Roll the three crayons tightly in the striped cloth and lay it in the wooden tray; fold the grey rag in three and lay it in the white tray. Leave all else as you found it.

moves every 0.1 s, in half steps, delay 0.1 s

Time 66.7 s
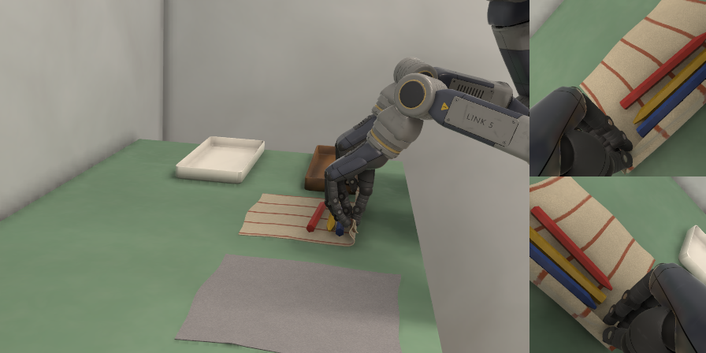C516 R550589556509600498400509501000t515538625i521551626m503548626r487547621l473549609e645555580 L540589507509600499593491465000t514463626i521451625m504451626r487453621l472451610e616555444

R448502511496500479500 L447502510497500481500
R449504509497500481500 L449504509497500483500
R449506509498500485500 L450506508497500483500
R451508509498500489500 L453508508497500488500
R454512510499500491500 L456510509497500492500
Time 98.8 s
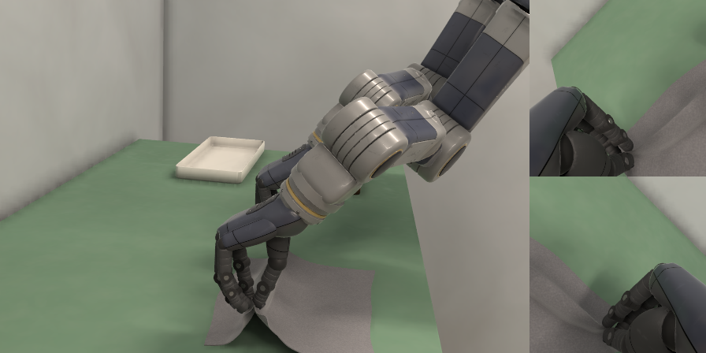C516 R511587477497600501400497506000t515538625i522550626m504548626r488547621l473549609e576541545 L501586423497600501596503471000t515464625i522450626m504452626r488453621l472451610e564549477

hold
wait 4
R501474509 L501476509
R501450516 L502450518
R499434522 L502432525
R500426526 L501426528
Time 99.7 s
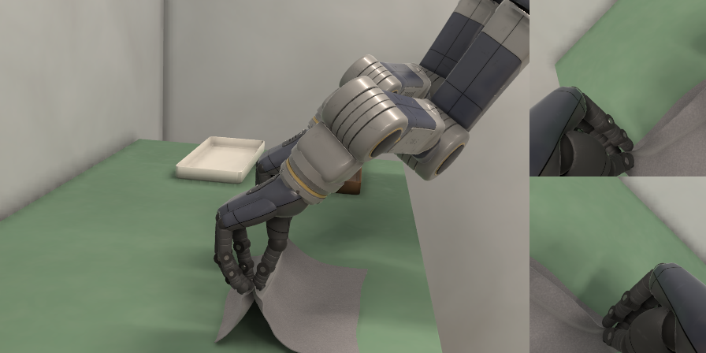C516 R511580479497600501400497506000t515538625i522550626m504548626r488547621l473549609e576541546 L501580426497600501596503471000t515464625i522450626m504452626r488453621l472451610e563548478

R499422532 L498422534
R497420537e479492516 L497420540e476480518
R497418544 L497418547e473478522
R495418553 L498418553e476478522
R497418556 L497418556e476476522
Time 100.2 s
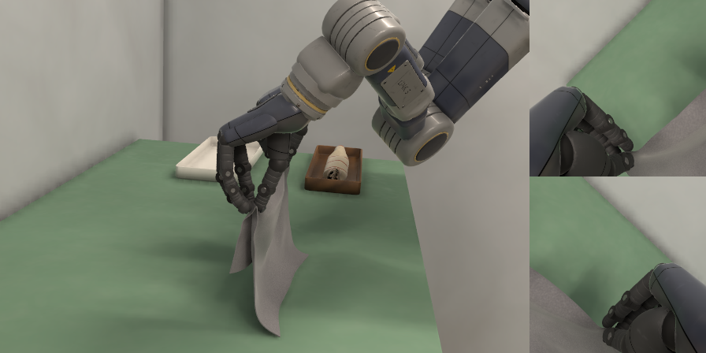C516 R510558489497600500400497506000t515538625i522550626m504548626r488547621l473549609e572540550 L500558436497600501596503471000t515464625i522450626m504452626r488453621l472451610e559545482

R498420553 L496420554e475472520
R497436544 L497434544
R499454532 L499454532
R502476518 L502476518
L502492506
